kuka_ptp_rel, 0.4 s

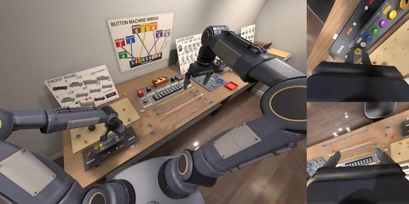R joints 25 2 19 82 -21 94 -8, 380 -367 355, 0 0 -100, 0 100 0, 110. L joints 2 35 29 119 -48 50 21, 369 93 78, 0 0 -100, 65 76 0, 21. Torso joints 493. Base. Camera 46 -25 704, 62 -20 -75, -31 -95 0

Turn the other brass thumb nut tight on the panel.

L: PTP_REL {A1 1.92, A2 0.60, A3 2.52, A4 -0.03, A5 -1.28, A6 1.09, A7 -11.88}
L: GRIP(0.4)
